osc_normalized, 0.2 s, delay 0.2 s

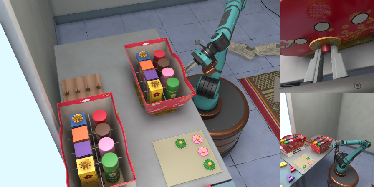R 331 23 104, 84 -12 -53, -29 -92 -25, 15. Base. Camera 1160 734 1188, -38 -51 -77, -81 59 1

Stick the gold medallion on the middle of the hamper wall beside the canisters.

[0.048, -0.013, 0.008, 0.000, 0.000, 0.000, 0.78, 0.000, 0.000, 0.000]
